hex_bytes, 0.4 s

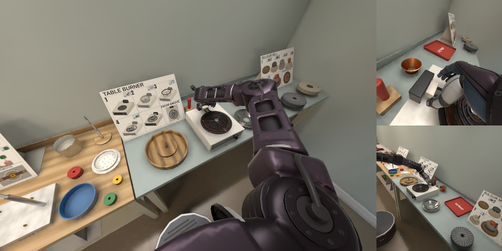R 106 502 610, -19 91 37, 88 0 47, 57, tips 13 6 105, 18 74 106, 3 76 105, -10 76 102, -23 77 91. Base. Head -29 49. Camera 638, 0 75 66, 100 0 0

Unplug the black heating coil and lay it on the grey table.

7FE86892F7EF6E27F94A47FA7357FD80085C7F38018187F3800800800800800800800800800800800
